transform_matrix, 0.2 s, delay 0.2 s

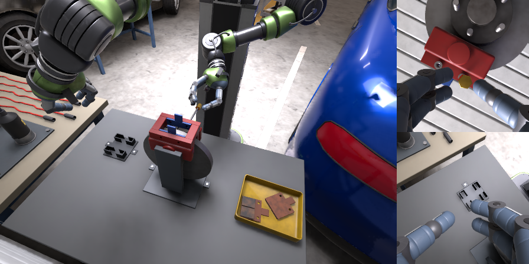R 640 -209 349, -36 -40 -84, -86 49 13, 17, tips 0 -18 145, 12 17 147, -12 17 147. L 424 42 252, 95 -16 -25, 6 92 -38, 22, tips 0 20 145, 12 -19 147, -12 -19 147. Base. Camera 913 181 675, -64 -18 -74, -31 95 3
right matrix: -0.363 -0.860 -0.358 0.640 -0.774 0.492 -0.398 -0.209 0.519 0.133 -0.844 0.349; gripper: 0.017; thumb: 0.000 -0.018 0.145; index: 0.012 0.017 0.147; middle: -0.012 0.017 0.147
left matrix: -0.292 0.058 0.955 0.424 -0.347 0.924 -0.163 0.042 -0.891 -0.379 -0.249 0.252; gripper: 0.022; thumb: 0.000 0.020 0.145; index: 0.012 -0.019 0.147; middle: -0.012 -0.019 0.147
base: 0.000 0.000 0.000

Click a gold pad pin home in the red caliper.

right matrix: -0.363 -0.860 -0.359 0.640 -0.774 0.492 -0.398 -0.208 0.519 0.133 -0.844 0.348; gripper: 0.018; thumb: 0.000 -0.018 0.144; middle: -0.012 0.017 0.146
left matrix: -0.295 0.061 0.954 0.426 -0.345 0.924 -0.166 0.041 -0.891 -0.378 -0.252 0.245; thumb: 0.000 0.021 0.145; middle: -0.012 -0.018 0.147
